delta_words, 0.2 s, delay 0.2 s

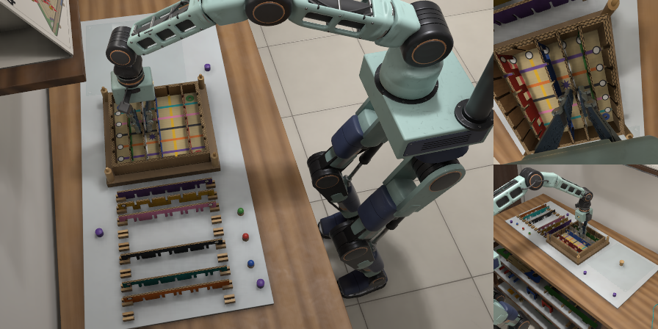R -272 1167 897, 0 100 0, -99 0 -17, 16. Base. Camera 1231, 0 83 55, 100 0 0

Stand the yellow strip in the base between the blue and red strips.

R up 23 tipaway 0 B500500500
